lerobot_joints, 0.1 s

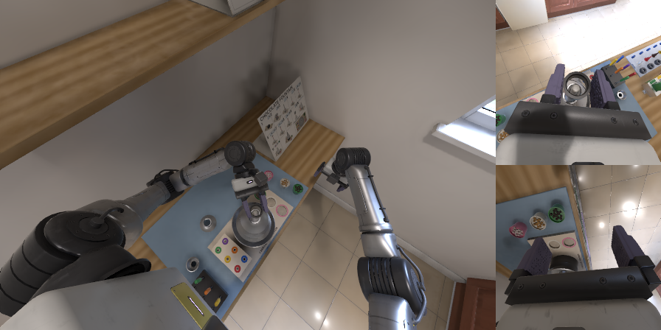R joints 58 5 -58 57 49 -93 41, 629 -45 1031, 0 0 -100, 0 -100 0, 94. L joints 20 29 -25 125 104 -96 126, 311 93 1172, -48 -75 -46, -84 54 0, 40. Torso joints 612. Base. Camera 209 41 1663, 36 30 -88, 64 -77 0
{"right_j1.pos": 58.2, "right_j2.pos": 5.3, "right_j3.pos": -58.4, "right_j4.pos": 57.0, "right_j5.pos": 48.6, "right_j6.pos": -93.0, "right_j7.pos": 41.4, "right_grip.pos": 100, "left_j1.pos": 19.6, "left_j2.pos": 29.5, "left_j3.pos": -24.9, "left_j4.pos": 125.3, "left_j5.pos": 103.7, "left_j6.pos": -95.7, "left_j7.pos": 125.9, "left_grip.pos": 43, "t1.pos": 612.4, "forward.pos": 0.0, "left.pos": 0.0, "turn_left.pos": 0.0}

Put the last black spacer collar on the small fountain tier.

{"right_j1.pos": 58.3, "right_j2.pos": 5.3, "right_j3.pos": -58.4, "right_j4.pos": 56.9, "right_j5.pos": 48.6, "right_j6.pos": -93.0, "right_j7.pos": 41.3, "right_grip.pos": 100, "left_j1.pos": 17.4, "left_j2.pos": 29.8, "left_j3.pos": -25.6, "left_j4.pos": 123.6, "left_j5.pos": 101.9, "left_j6.pos": -95.2, "left_j7.pos": 122.1, "left_grip.pos": 32, "t1.pos": 612.4, "forward.pos": -0.2, "left.pos": 0.0, "turn_left.pos": 0.0}
